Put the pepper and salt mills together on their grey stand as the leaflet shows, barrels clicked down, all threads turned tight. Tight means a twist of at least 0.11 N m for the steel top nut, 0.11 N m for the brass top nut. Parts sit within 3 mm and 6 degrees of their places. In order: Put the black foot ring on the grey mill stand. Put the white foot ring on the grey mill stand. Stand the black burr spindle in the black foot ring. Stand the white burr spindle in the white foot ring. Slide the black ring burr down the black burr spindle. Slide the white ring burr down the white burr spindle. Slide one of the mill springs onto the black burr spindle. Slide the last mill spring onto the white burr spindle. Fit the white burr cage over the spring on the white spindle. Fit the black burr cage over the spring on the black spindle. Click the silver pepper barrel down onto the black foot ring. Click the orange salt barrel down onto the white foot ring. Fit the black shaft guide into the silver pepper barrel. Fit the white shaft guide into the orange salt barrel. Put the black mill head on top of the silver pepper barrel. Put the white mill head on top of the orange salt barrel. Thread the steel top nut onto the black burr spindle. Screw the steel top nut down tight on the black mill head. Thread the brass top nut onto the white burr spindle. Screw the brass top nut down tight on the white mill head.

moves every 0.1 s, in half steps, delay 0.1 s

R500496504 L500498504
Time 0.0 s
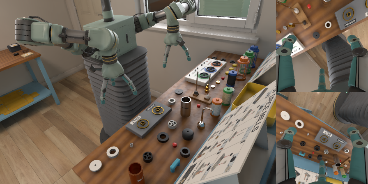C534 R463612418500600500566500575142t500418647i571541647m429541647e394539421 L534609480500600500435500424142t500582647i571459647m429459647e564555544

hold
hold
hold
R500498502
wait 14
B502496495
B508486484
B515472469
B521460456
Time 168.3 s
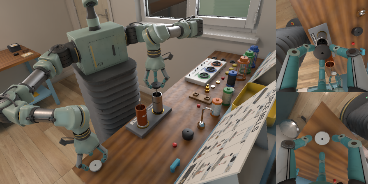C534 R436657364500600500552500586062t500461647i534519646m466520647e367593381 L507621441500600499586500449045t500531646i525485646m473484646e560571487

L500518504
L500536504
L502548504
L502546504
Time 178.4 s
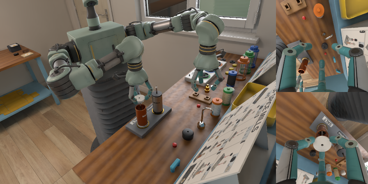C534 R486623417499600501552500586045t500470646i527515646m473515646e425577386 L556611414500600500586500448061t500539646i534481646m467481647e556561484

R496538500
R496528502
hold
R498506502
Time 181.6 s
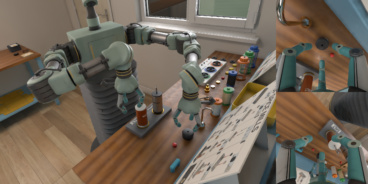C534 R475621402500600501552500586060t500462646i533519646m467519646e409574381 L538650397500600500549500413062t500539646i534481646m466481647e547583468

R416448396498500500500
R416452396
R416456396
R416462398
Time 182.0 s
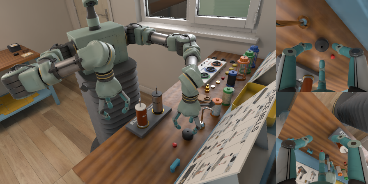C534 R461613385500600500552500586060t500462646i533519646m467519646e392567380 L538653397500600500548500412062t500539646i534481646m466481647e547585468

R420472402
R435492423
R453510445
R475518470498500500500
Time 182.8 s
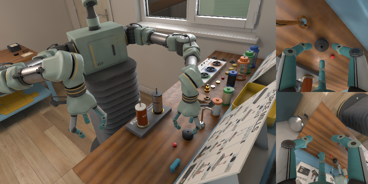C534 R445611364500600500552500586060t500462646i533519646m467519646e377565381 L538653397500600500549500413062t500539646i534481646m466481647e547585468

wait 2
R502498504
R504498506 L502498504
L504498504
hold
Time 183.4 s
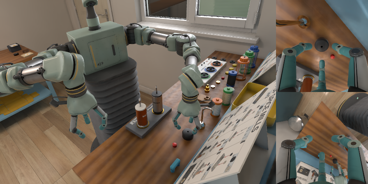C534 R445611365500600500552500586060t500462646i533519646m467519646e377565381 L538653397500600500548500413062t500539646i534481646m466481647e547585468

hold
L500498504
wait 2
L498514504
L498530504500500498500
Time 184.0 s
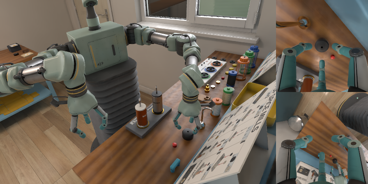C534 R445611365500600500552500586060t500462646i533519646m467519646e377565381 L539653397500600500548500413062t500539646i534481646m466481647e547585468

L498544504
L500546504
L500540504
L500532504
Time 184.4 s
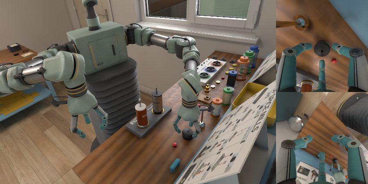C534 R445611365500600500552500586060t500462646i533519646m467519646e377565381 L539660398501600500549500413062t500539646i534481646m466481647e547589467

hold
hold
hold
hold
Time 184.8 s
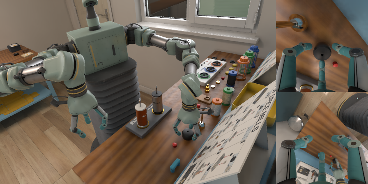C534 R445611365500600500552500586060t500462646i533519646m467519646e377565381 L539663398501600500548500413062t500539646i534481646m466481647e546591467

hold
Lt500496500i496502500m504502500
hold
Lt500496500m504502500
Lt500496500i496502500m504502500
Lt500496500i496502500m504502500
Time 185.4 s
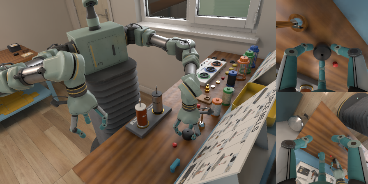C534 R445611365500600500552500586060t500462646i533519646m467519646e377565381 L538663398501600500548500413054t500535646i530483646m470483647e546591467

Lt500496500m504503500
Lt500501500i496502500m500501500
Lt500497499i496503499m505503498
Lt500493498i491506497m510506496
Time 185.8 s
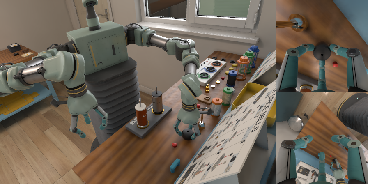C534 R445611365500600500552500586060t500462646i533519646m467519646e377565381 L538663398501600500548500413049t500534646i527484647m472484647e546591467

Lt500488497i487508495m515508495
L498488504m514507495e496506496
L496468508
L486444520
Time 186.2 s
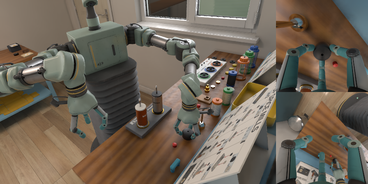C534 R445611365500600500552500586060t500462646i533519646m467519646e377565381 L538663398501600500549500413046t500532646i527485646m473485646e546591467

L471420537
L457406553
L447400565
L443398571
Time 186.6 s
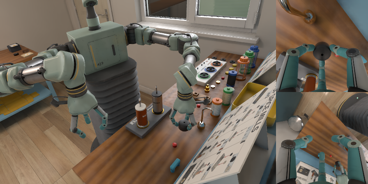C534 R445611365500600500552500586060t500462646i533519646m467519646e377565381 L533649405501600499548499413046t500532646i527485646m473485646e551583473

L443398573
L441398575
L441398575
L441400575
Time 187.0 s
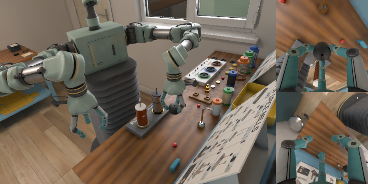C534 R445611365500600500552500586060t500462646i533519646m467519646e377565381 L524634415501600499549499413046t500532646i527485646m473484646e555576478

L439400575
L439402577
L436404579
L439412577
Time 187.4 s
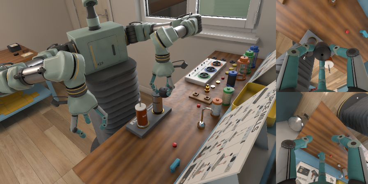C534 R445611365500600500552500586060t500462646i533519646m467519646e377565381 L514618427501600499549499413046t500532646i527485646m473484646e556566483

L443424573
L451446561
L463472547
L475496532
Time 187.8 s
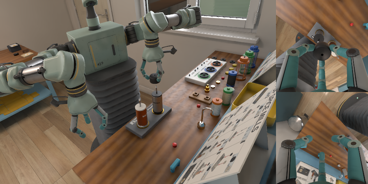C534 R445611365500600500552500586060t500462646i533519646m467519646e378565381 L506607438501600499549499413046t500532646i527485646m473484646e556558486

L486508518
L494510510
Lm512508496
hold
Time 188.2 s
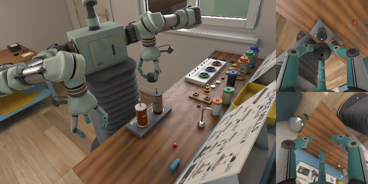C534 R445611365500600500552500586060t500462646i533519646m467519646e378565381 L503608441501600500549499413046t500532646i527485646m473485646e556559485

hold
hold
hold
L500498502
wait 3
L514506502
L526514503
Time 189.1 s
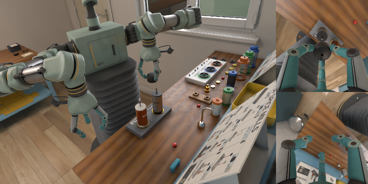C534 R445611365500600500552500586060t500462646i533519646m467519646e378565381 L503608441501600500549500413046t500532646i526485646m473485646e556559485

L528524503
L520530502498500500500
L510532502
L502532502
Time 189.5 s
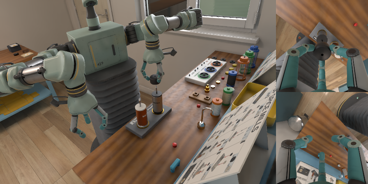C534 R445611365500600500552500586060t500462646i533519646m467519646e377565381 L507612441500600500549500413046t500532646i526485646m473485646e558561488

L500528502
L500522502
hold
hold
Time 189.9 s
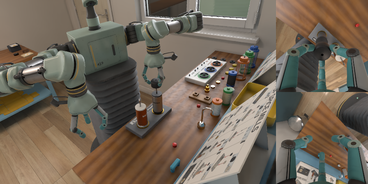C534 R445611365500600500552500586060t500462646i533519646m467519646e377565381 L507617440501600499548499412046t500532646i526485646m473485646e559565488

L498500504
hold
hold
hold
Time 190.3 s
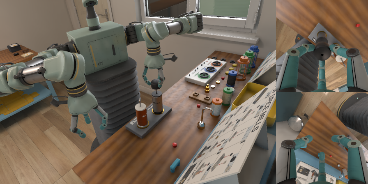C534 R445611365500600500552500586060t500462646i533519646m467519646e377565381 L507618440501600499548499413046t500532646i526485646m473485646e559565488

L500514502
L500532502
L502546504
L502546504
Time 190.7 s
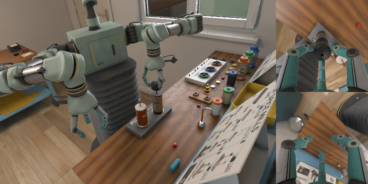C534 R445611365500600500552500586060t500462646i533519646m467519646e378565381 L507621440501600499548499412046t500532646i526485646m473485646e559567487

L500538504
L500528502m513506495
L500516502
hold
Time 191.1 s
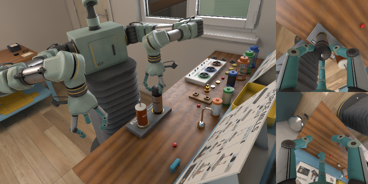C534 R445611365500600500552500586060t500462646i533519646m467519646e378565381 L508628441501600499548499412046t500532646i526485646m473485646e560571487

hold
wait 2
Lt500495498i494504498m506504498
Lt500501500i499500500m501500500
Lt500502500i501499500m499499500
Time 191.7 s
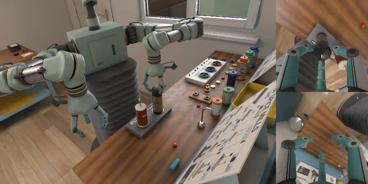C534 R445611365500600500552500586060t500462646i533519646m467519646e378565381 L508628441501600499548499412048t500533646i527484646m473484646e560572487

Lt500502500i502499500m498499500
Lt500503500i503498500m497498500
Lt500505500i506497500m495497500
hold
Lm497498500
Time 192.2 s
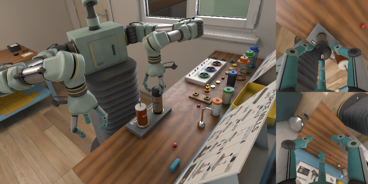C534 R445611365500600500552500586060t500462646i533519646m467519646e378565381 L508628441501600499548499412055t500536646i530482646m469482647e560572487

Lt500501500
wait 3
L498488502
L498470502
L510448506500496500500
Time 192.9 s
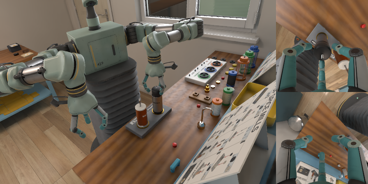C534 R445611365500600500552500586060t500462646i533519646m467519646e378565381 L508628441501600499548499412062t500539646i534481646m466481647e560572487

L530426513500488500500
L558428521500476500500
L585448532500464500500
L603478538500456500500
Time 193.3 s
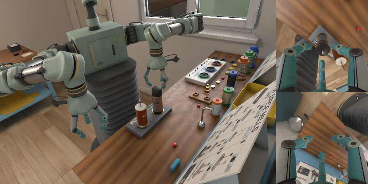C534 R445611365500600500552500586060t500462646i533519646m467519646e378565381 L511618442501600499553499415062t500539646i534481646m466481647e561566491

L613502540500452500500
L615516540500450500500
L615524540500450500500
L615526540500450500500
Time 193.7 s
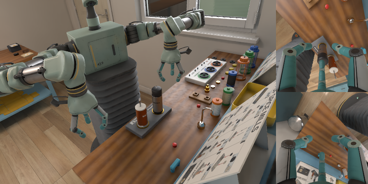C534 R445611365500600500552500586060t500462646i533519646m467519646e377565381 L529617447500600499573499432062t500539646i534481646m466481647e566566506

L615528540502450500500
L615528540500450498500
L613528540500450498500
L613528540500450498500
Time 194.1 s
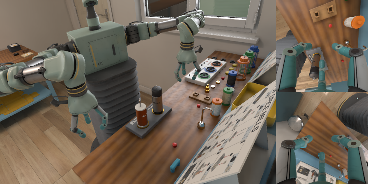C534 R445611365500600500552500586060t500462646i533519646m467519646e378565381 L548622453500600500589500455062t500539646i534481646m466481647e570571520

L613528540500450500500
L615528540500450500500
L613528540500450500500
L613526540500450498500
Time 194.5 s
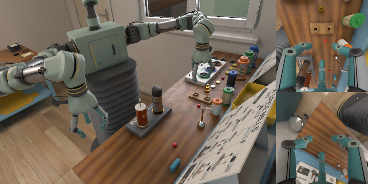C534 R445611365500600500552500586060t500462646i533519646m467519646e378565381 L567627459500600500598500482062t500539646i534481646m466481647e571574530

L613526540500450498500
L613528538500450498500
L613528538500450498500
L611532538500450498500
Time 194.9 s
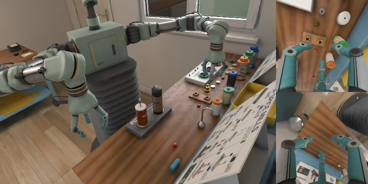C534 R445611365500600500552500586060t500462646i533519646m467519646e378565381 L586632465500600500599500510062t500539646i534481646m466480647e571577534

L609536538500450500500
L603548536500454500500
L593564534500462498500
L573572527502472498500
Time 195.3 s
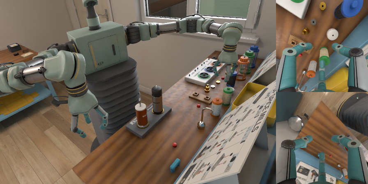C534 R445611365500600500552500586060t500462646i533519646m467519646e378565381 L605638471499600500593501538062t500539646i534481646m466480647e571580533

L548570519
L526556511
L510538504
L502522502
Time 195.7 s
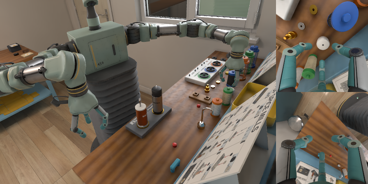C534 R446611365500600500552500586060t500462646i533519646m467519646e378565381 L615650475499600501587500549062t500539646i534481646m466480647e571586529

hold
hold
hold
hold
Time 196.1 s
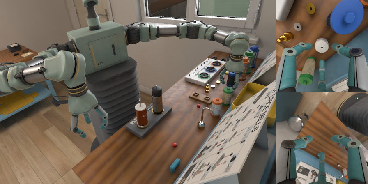C534 R445611365500600500552500586060t500462646i533519646m467519646e378565381 L616653475500600501587500549062t500539646i534481646m466480647e571587529

hold
hold
L496496500
L494496498
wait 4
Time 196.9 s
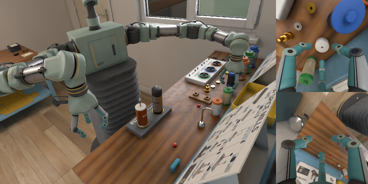C534 R445611365500600500552500586060t500462646i533519646m467519646e378565381 L615653474500600501587500549062t500539646i534481646m466480647e571587529

L496512500498500500500
L496528500
L496542500498500498500
L496544500
L496538500
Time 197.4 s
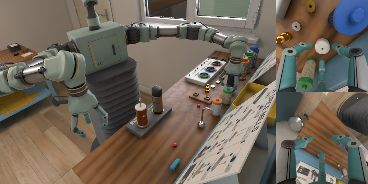C534 R445611365500600500552500586060t500462646i533519646m467519646e378565381 L615657474500600500587500549062t500539646i534481646m466480647e571589529

L496528502
L498516502
L498506502
hold
